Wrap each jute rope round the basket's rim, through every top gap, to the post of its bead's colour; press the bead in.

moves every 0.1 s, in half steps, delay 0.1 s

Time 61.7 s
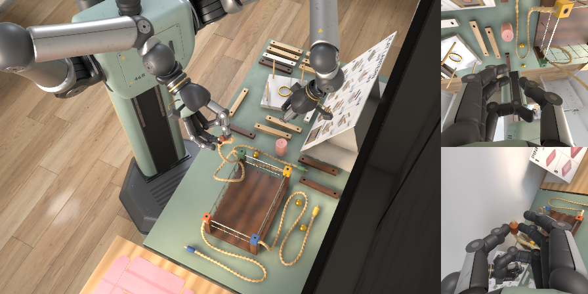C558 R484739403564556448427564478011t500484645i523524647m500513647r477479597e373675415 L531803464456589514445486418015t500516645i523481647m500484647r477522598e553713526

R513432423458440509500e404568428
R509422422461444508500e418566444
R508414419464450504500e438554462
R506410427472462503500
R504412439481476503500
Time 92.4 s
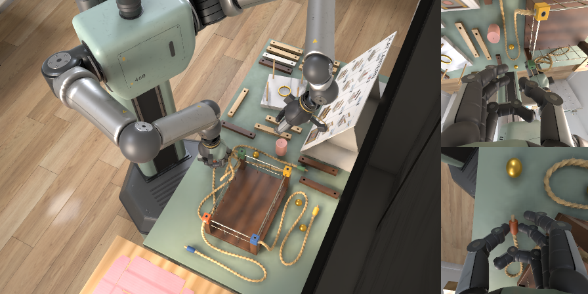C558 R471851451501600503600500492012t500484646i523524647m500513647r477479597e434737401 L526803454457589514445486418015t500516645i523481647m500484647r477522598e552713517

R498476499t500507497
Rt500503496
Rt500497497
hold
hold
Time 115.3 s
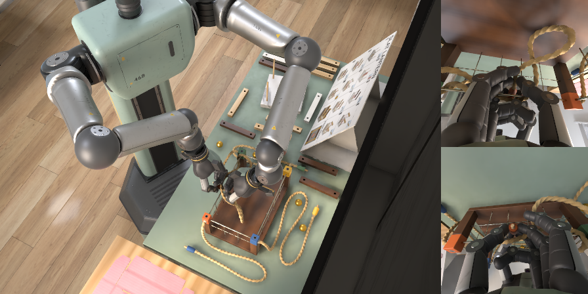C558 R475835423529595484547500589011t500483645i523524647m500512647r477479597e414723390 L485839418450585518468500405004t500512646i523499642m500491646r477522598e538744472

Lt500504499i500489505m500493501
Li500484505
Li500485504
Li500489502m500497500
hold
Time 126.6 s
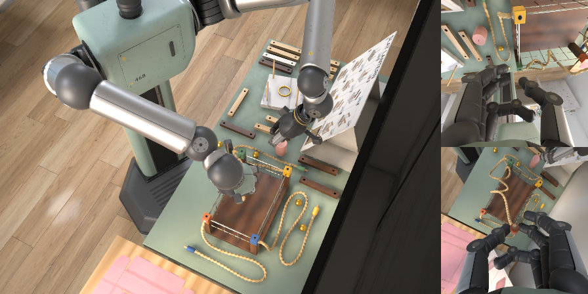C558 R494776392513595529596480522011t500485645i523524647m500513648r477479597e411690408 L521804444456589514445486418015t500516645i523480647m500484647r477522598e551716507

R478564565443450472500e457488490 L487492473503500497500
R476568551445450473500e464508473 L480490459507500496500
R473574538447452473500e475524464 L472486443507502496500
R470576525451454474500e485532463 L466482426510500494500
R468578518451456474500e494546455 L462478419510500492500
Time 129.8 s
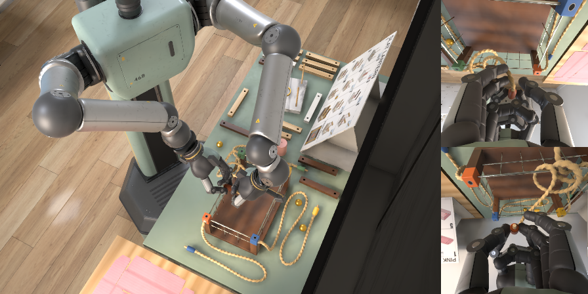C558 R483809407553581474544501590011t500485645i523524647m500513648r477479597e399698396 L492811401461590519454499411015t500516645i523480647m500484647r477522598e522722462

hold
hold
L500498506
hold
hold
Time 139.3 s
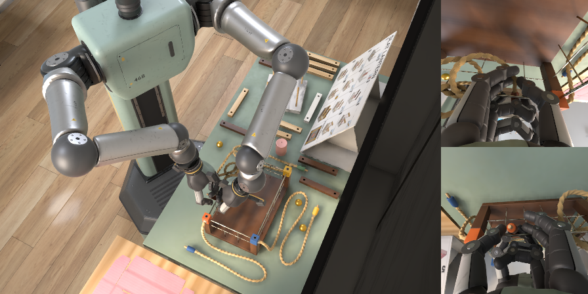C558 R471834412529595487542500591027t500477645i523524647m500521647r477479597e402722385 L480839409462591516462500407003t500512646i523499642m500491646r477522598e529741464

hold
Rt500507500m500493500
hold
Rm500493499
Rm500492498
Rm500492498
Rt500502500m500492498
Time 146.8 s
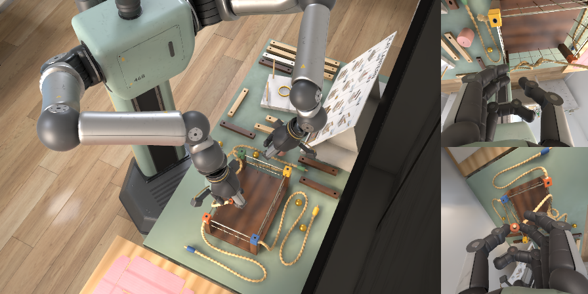C558 R490790387530595499441520578011t500485644i523524647m500514648r477479597e394709388 L516803433456589514445486418014t500516645i523481647m500484647r477522598e547715497

R499536527518562449500 L492496490502500499500
R491540525518560449500 L486492475505500497500
R484542520518558451500 L479488457505500495500
R478544521519556453500 L472486443508500494500
R474542520517554455500 L467482431508500494500
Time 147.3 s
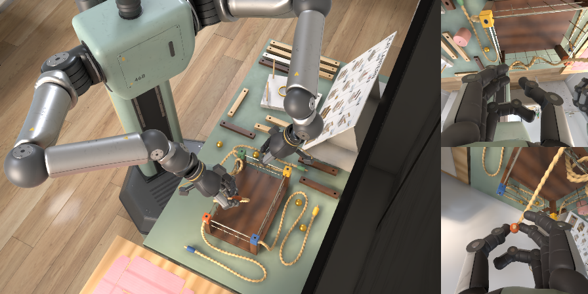C558 R489799393563576487496520598011t500485644i523524647m500514648r477479597e375725380 L513802426459589517444490417014t500516645i523481647m500484647r477522598e543714490

R469544521515554454500e461578489 L465480424508500494500
R471544521515554454500 L463480423510500492500e393484398
R474536518512544464500 L469484440508500494500e400484419
R483516508505522483500 L485490471503500497500
R497502503 L499496498
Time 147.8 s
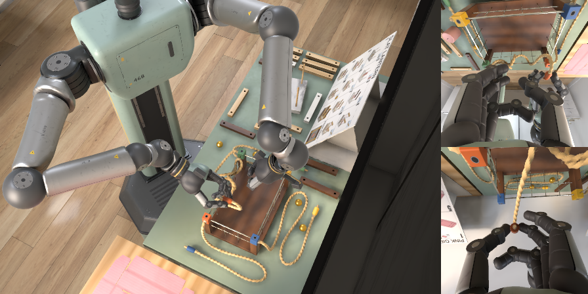C558 R482810397576553464543500590011t500485644i523524647m500514648r477479597e366746378 L504797407464590525444500417014t500516645i523481647m500484647r477522598e520710467

hold
hold
R499498502500500500500
hold
L495510486503492511500
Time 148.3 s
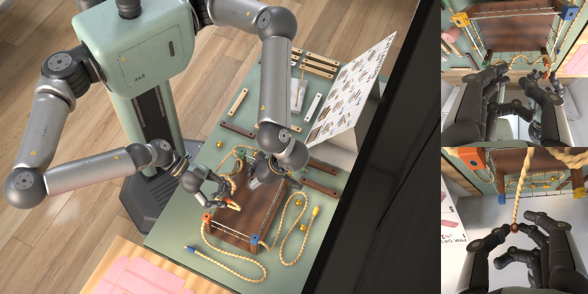C558 R482810397576553463544500590011t500485644i523524647m500514648r477479597e365747378 L505797407464590525444500417014t500516645i523481647m500484647r477522598e519710466

L494530461510478530500
L494546440517468544500
L492550431518464548500e479632447
L481540449514472539500e501610475
L468528479508484523500e508564494
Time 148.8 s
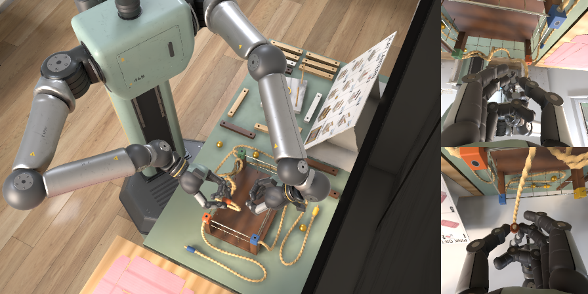C558 R482810396576553463544500590011t500485644i523524647m500514648r477479597e365747378 L501807392430568522467497405014t500516645i523481647m500484647r477522598e513735454

L457516497502490509500e508524500
L457508507e513502504
L469504508e508500502
L488502505500500500500e501502502
Le498504499
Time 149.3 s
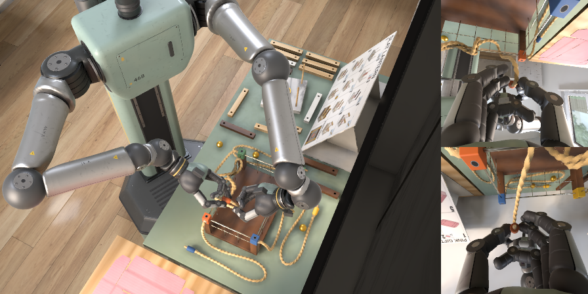C558 R482809397577553463544500590011t500485644i523524647m500514648r477479597e365747378 L492810392427565520472497404014t500516645i523481647m500484647r477522598e516737455

hold
hold
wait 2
R501498502
L501500504
hold
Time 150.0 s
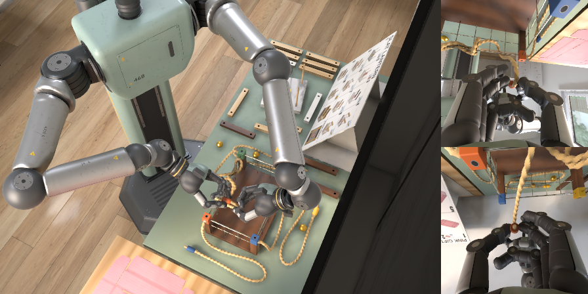C558 R482810397576553463544500590011t500485644i523524647m500514648r477479597e365747378 L493810392427565520471497404014t500516645i523481647m500484647r477522598e516737455

hold
hold
Lt500493500i500516496m500511497
hold
Li500516495
Lt500497500
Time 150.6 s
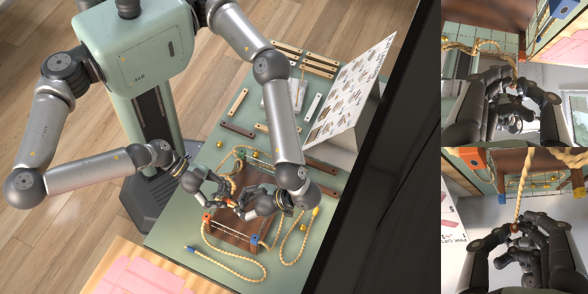C558 R482810397576553463544500590011t500485644i523524647m500514648r477479597e365747378 L493810392427565520471497404004t500513645i523491645m500491646r477522598e516737455

hold
hold
hold
hold
hold
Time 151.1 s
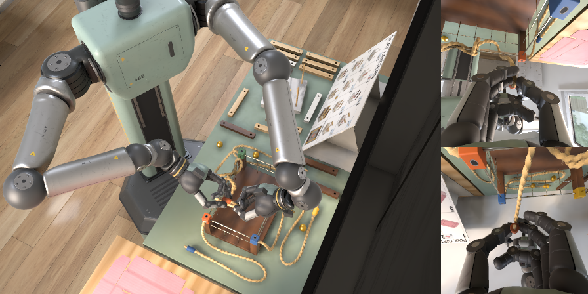C558 R482810397576553463544500590011t500485644i523524647m500514648r477479597e365747378 L493810392427565520471497404004t500512645i523499642m500490646r477522598e516737455

Rt500492500m500506500
Rt500491499m500505499
Rm500505499
Rt500493500m500506500
Rt500498501m500504500
Rt500500501m500502500
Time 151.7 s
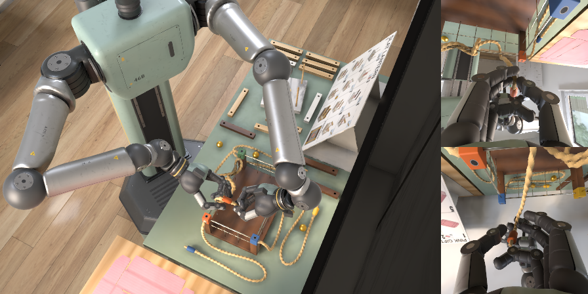C558 R482810397576553463544500590025t500477644i523524647m500519647r477479597e365747378 L493810392427565520471497404004t500512645i523499642m500490646r477522598e516737455

hold
hold
hold
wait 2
R501498504
hold
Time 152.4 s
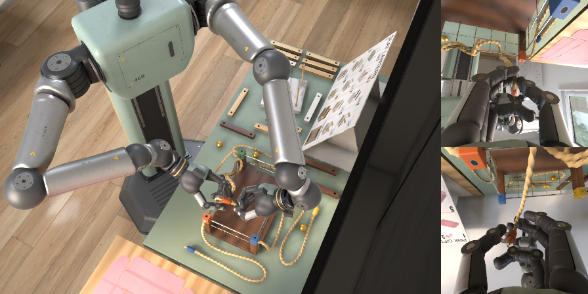C558 R482810397576553463544500590027t500477645i523524647m500521647r477479597e365747378 L493810392427565520471497404004t500512645i523499642m500490646r477522598e516737455

R501498502
hold
hold
R470500519502500507500 L506504502496500499500
R441502534506500516500 L511512499495500496500
R442508532509500529500e539424502 L508524502491502493500
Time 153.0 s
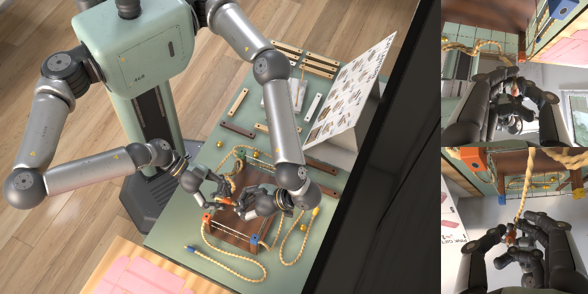C558 R478810399575556464543500590027t500477645i523524647m500521647r477479597e364745378 L494811392427566519471496404004t500512645i523499642m500490646r477522598e517737455

R455514519512502541500e579396505 L500536506486502490500
R461520512513504549500e582406512 L500544506485502488500
R455526514517504559500e576428517 L500552506481502485500
R448532517518506563500e578444519 L494558507480504484500
R458544516514504554500 L491562510478504482500
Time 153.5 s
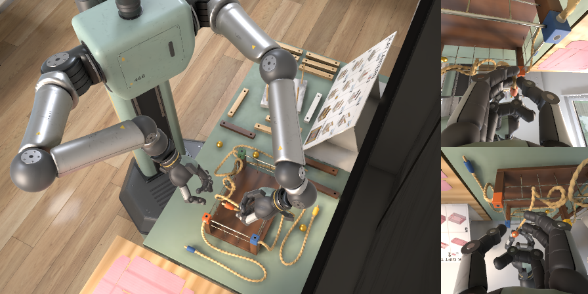C558 R466815404549582472543505590027t500477645i523524647m500521647r477479597e379726380 L494822392434574512468488406004t500512645i523499642m500490646r477522598e522739458

R478562513509502534500 L489564511476504481500
R492578508505502518500 L485564510476504481500
R501578504 L483560510478504482500
R503550503e514550494 L488536507487502488500
R501516502 L495510505495500496500
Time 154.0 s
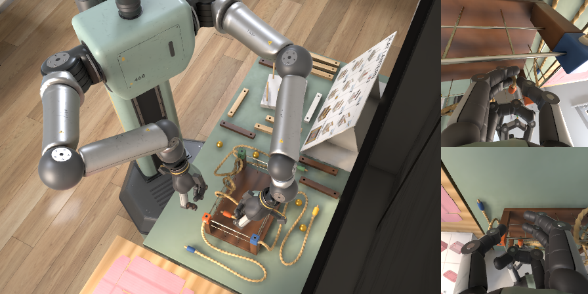C558 R460833406523595478543510590027t500477645i523524647m500521647r477479597e393731381 L491839394447585499461474412004t500512645i523499642m500490646r477522598e532745467

hold
hold
L499498502
hold
hold
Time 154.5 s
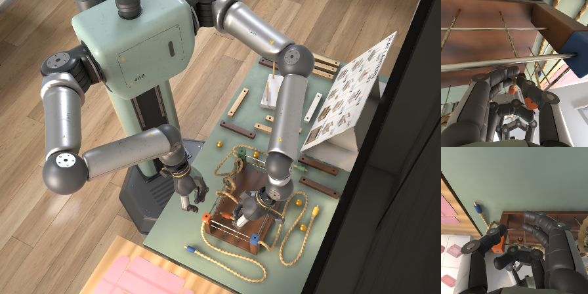C558 R460835407524595478543510590027t500477645i523524647m500521647r477479597e394734380 L491841394449586497461473412004t500512645i523499642m500490646r477522598e533746467

L482492505503492505500
R501498504500502500500 L464486509504486509500
R503498505 L456490517504490507500
R505498504500502500500 L454496523503496505500
R511500499500502500500 L456498523503500505500
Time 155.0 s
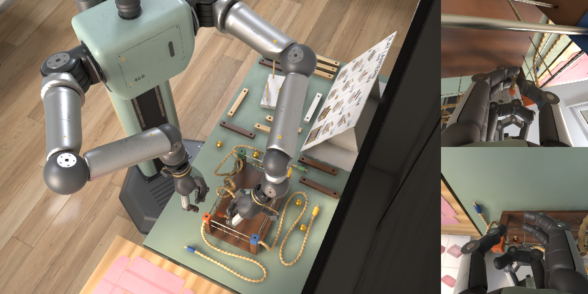C558 R461835407524595478544510589027t500477645i523524647m500521647r477479597e395734380 L483839396445583495468474409004t500512645i523499642m500490646r477522598e536748470

R518502495 L461496522503500505500
R523510492 L470496517501500504500
R521514491 L485498510
R512510495
hold
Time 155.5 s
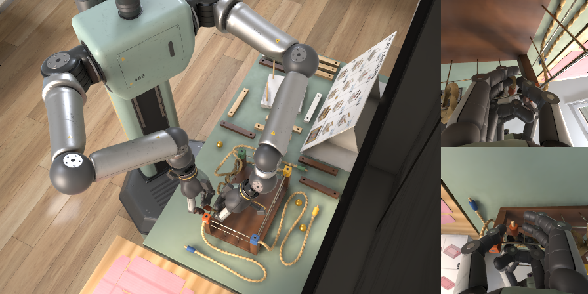C558 R466837405523595478544510589027t500477645i523524647m500521647r477479597e397736381 L476839400442582496469474409004t500512645i523499641m500490646r477522598e537749471

hold
hold
hold
L499498502
hold
hold
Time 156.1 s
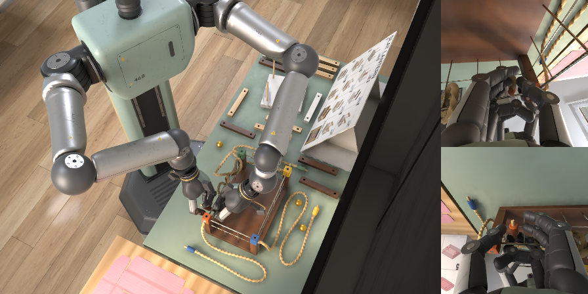C558 R466838405523595478544510589027t500477645i523524647m500521647r477479597e398736381 L476839400442582496469474409004t500512645i523499641m500490646r477522598e537749471

Rt500507500m500493499
hold
Rm500493499
Rm500493499
Rm500493499
Rm500493499
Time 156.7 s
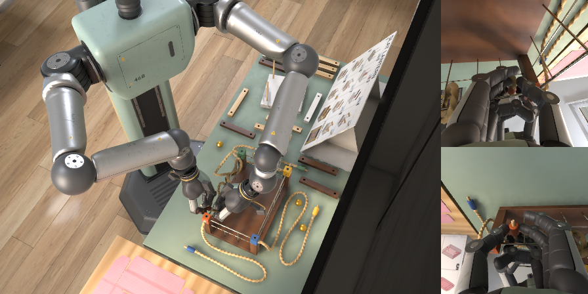C558 R466838405523595478544510589014t500483645i523524647m500514646r477479597e398736381 L476839400442582496469474409004t500512645i523499641m500490646r477522598e537749471

Rt500503500m500493499
Rt500504500m500492498
Rt500506499
Rt500508498
Rt500509497
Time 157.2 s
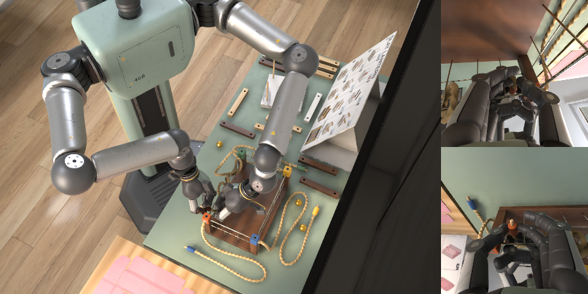C558 R466838405523595478544510589012t500482646i523524647m500512647r477479597e398736381 L476839400442582496469474409004t500512645i523499641m500490646r477522598e537749471

hold
Lt500504500i500489505m500493501
Li500484505
Li500484504
Li500489502
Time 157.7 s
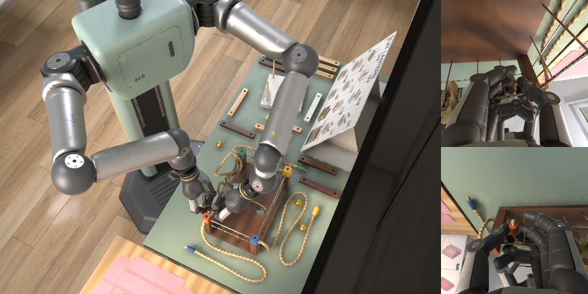C558 R466838405523595478544510589011t500484645i523524647m500513647r477479597e398736381 L476839400442582496469474409010t500514645i523492645m500486647r477522598e537749471

hold
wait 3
Li500499500
hold
hold
R478488513 L516478494502500501500
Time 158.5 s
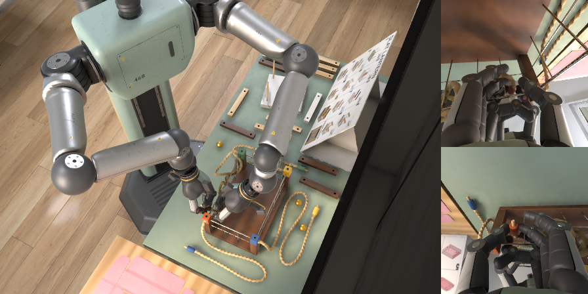C558 R466838405523595478544510589011t500484645i523524647m500513647r477479597e398736381 L476839400442582496469474409015t500516645i523481647m500483647r477522598e537749471

R457478519501498502500 L534456489504502499500
R448470517504492509500 L550440491510506492500
R450468509508488517500t500495501 L556434499518510488500
R451466505511484520500 L561428498523512485500
R451466503511484520500 L560432500523512485500
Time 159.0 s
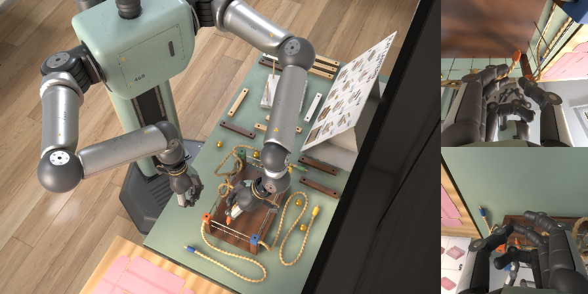C558 R454831408515598484536509593001t500487644i523524647m500505645r477479597e389730380 L490824398448585510462487408015t500516645i523481647m500483647r477522598e530735465

R451464503511484520500e466470501 L550440499520510489500
R456462502511482520500e471452507 L537454500515508492500
R458458501511482520500e481442516 L520474501
R459454499511482522500e482452514 L507490504
R461454498513482522500e484460512
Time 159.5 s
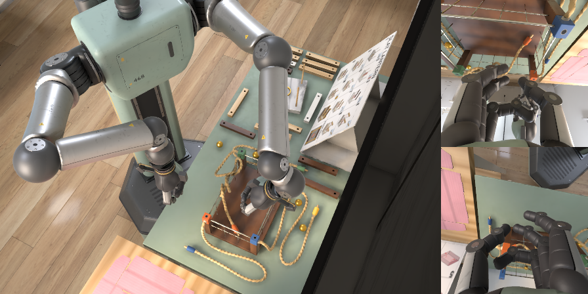C558 R442821408501600495520505598003t500484645i523524647m500505645r477479597e383720382 L499814397455586522457500410015t500516645i523481647m500483647r477522598e517726458

R466458497511484520500e491452516
R478474498507490512500e500464515
hold
hold
hold
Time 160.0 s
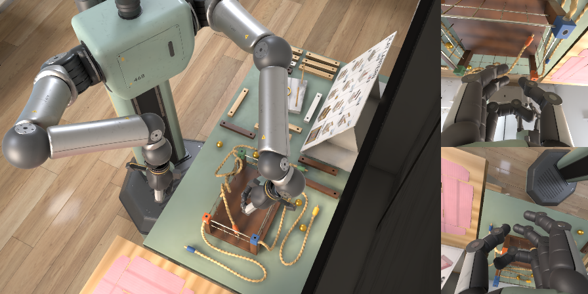C558 R436814407490599501510500599003t500484645i523524647m500505645r477479597e380711385 L499815398455586522457500410015t500516645i523481647m500483647r477522598e517726457

hold
hold
L498498506
hold
hold
hold
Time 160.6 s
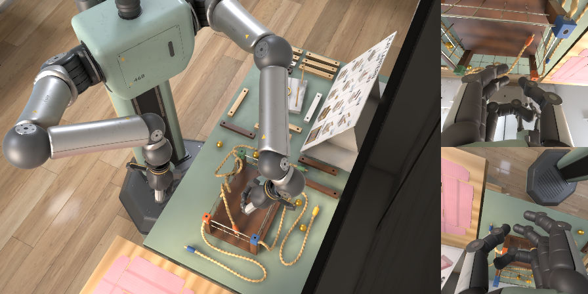C558 R436814407490599501510500599003t500484645i523524647m500505645r477479597e380711385 L499814398455586522457500410015t500516645i523481647m500483647r477522598e517726458

Rt500493500m500506501
hold
Rm500506501
Rm500507501
Rt500499500m500507501
Rm500507501
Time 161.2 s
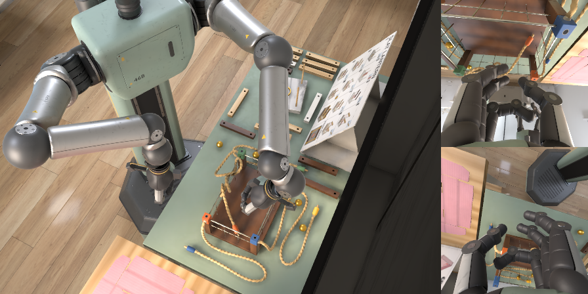C558 R436814407490599501510500599018t500477645i523524647m500513646r477479597e380711385 L499814398455586522457500410015t500516645i523481647m500483647r477522598e517726458

Rm500507501
Rm500505500
hold
hold
R507502504498506493500 L499496510509460490500
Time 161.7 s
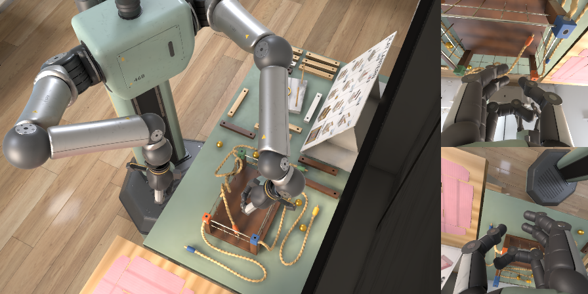C558 R436814407490599501510500599026t500477645i523524647m500520647r477479597e380711385 L499814398455586522457500410015t500516645i523481647m500483647r477522598e517726458

R517506505495510486500 L502492515518418480500
R521508506495512482500 L507486519521402477500
R522508504495512482500 L508486517522404479500e560514552
R520508503497514482500 L505490514526402482500e541504540
R520508503497514482500 L501494513528400487500e527496530
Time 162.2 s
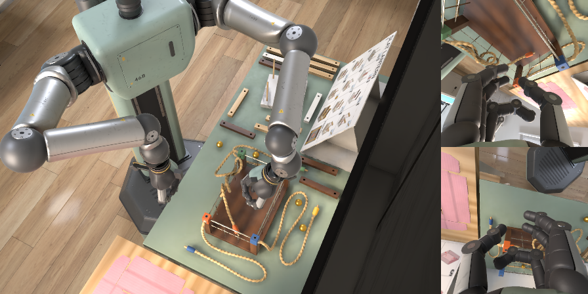C558 R441817407503600498520502598026t500477645i523524647m500521646r477479597e377713384 L500812401461592504530517406015t500516645i523481647m500483647r477522598e534730470

R520508503495512482500 L501498511531400492500e519500522
R520508503495512482500 L503502511532402498500e518514517
R520508503495512482500 L505506512530402504500e521520520
R520508503495512482500 L506508514528402510500e526522528
R520510503495512482500 L506510514526402518500e533538538
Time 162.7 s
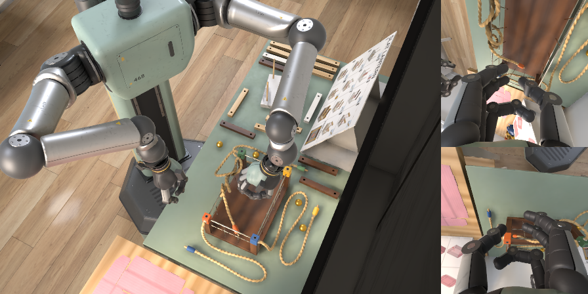C558 R447819408518598492532502595026t500477645i523524647m500521646r477479597e375717382 L501813403464593496591534474015t500516645i523481647m500483647r477522598e541732478

R522510504495512482500 L505514514523402521500e541554549
R522508504494512484500 L506516514520402524500e538562558
R520508503496512484500 L503520513518406526500e537560562
R512506503497508487500 L491536504513432520500
R505502504498504493500 L475554493507460512500
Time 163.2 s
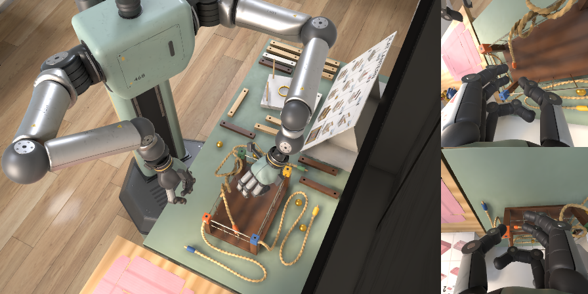C558 R453822408533593485543500590026t500477645i523524647m500521646r477479597e375722381 L502820405456587477564548560015t500516645i523481647m500483647r477522598e552748493

R502500501499502498500 L465566482503484505500
L464570480
R498500501 L475548487
hold
hold
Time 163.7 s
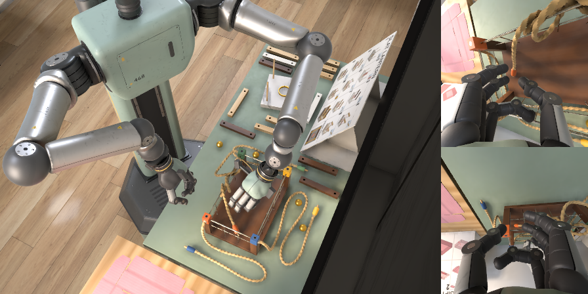C558 R453822408533593484543500590026t500477645i523524647m500521646r477479597e376722381 L495833401456586475558548565015t500516645i523481647m500483647r477522598e549756489

hold
hold
hold
L498498499
R498500499 L498498499
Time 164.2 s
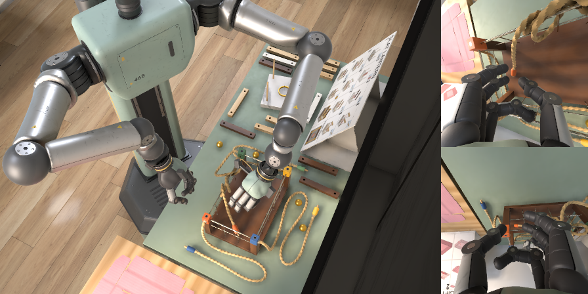C558 R453822408533593484543500590026t500477645i523524647m500521646r477479597e376722381 L495833401456586475558549565015t500516645i523481647m500483647r477522598e549756489

L500498500
hold
hold
R499498502
L490510499499496496500
L476532496496490493500
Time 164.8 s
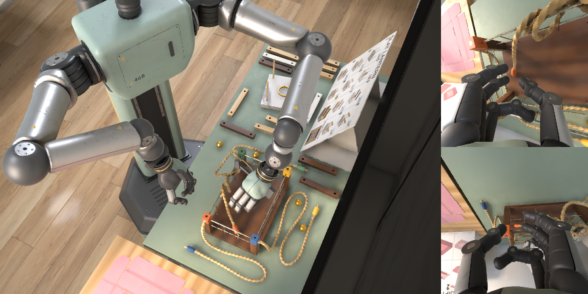C558 R453822407533593484543500590026t500477645i523524647m500521646r477479597e375722381 L495833401456586475558548565015t500516645i523481647m500483647r477522598e549756489

L465550492494486490500
L463552490495486488500e484528481
L470546490494488490500e483524479
L478538490e484520481
L489524493
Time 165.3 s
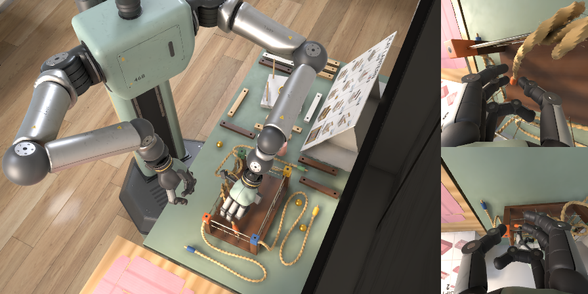C558 R453822407533593484543500590026t500477645i523524647m500521646r477479597e375722381 L488845398467589468555546569015t500516645i523481647m500483647r477522598e546763485

L497510497
hold
hold
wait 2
Lt500494500i500509500m500509500
Li500516496m500512497
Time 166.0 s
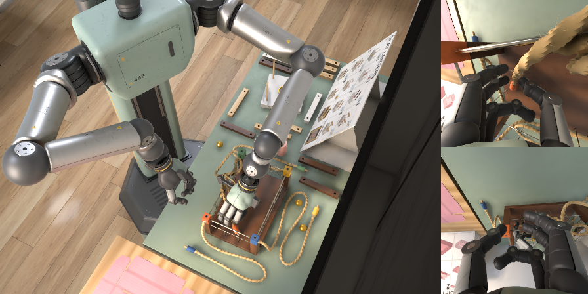C558 R453822407533593484543500590026t500477645i523524647m500521646r477479597e375722381 L486848397467588467555547569015t500516645i523481647m500483647r477522598e545764484

Li500516495
Li500512496
Lt500498499i500506498
hold
hold
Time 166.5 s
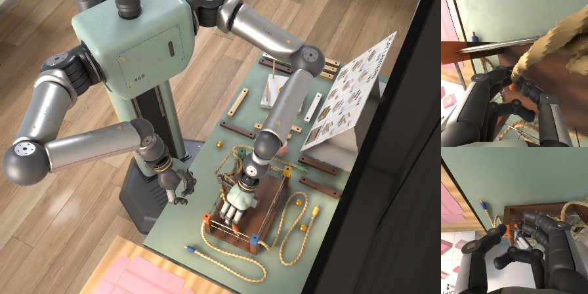C558 R453822407533593484543500590026t500477645i523524647m500521646r477479597e375722381 L486848397467588467555547569003t500512646i523498642m500490646r477522598e545764484

hold
hold
L506478510
L514458516501502498500
L515450512499508487500
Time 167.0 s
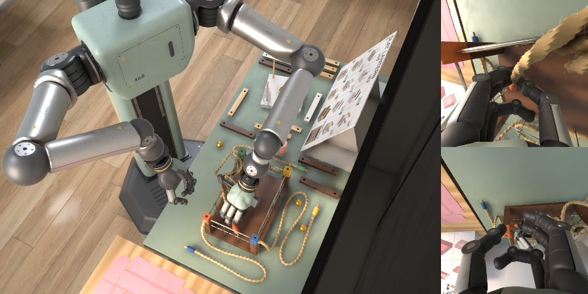C558 R453822407533593484543500590026t500477645i523524647m500521646r477479597e375722381 L487847398467588467555547570003t500512645i523499642m500491646r477522598e545764485

L511450505496518476500
L505450495494530461500
L504450487493540448500
L502452484495544445500
L502450484493544444500
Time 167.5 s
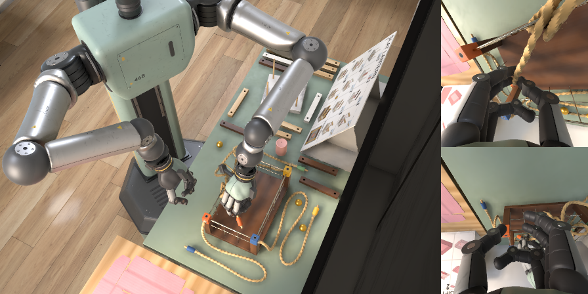C558 R453822407533593484543500590026t500477645i523524647m500521646r477479597e375722381 L490834398485594468579531554003t500512645i523499642m500491646r477522598e543751479

L503450482492536452500e458440455
L502450478491524464500e465450468
L500446471487514478500e476460481
L498446468488504491500e484470489
L497446466487500496500e491478495
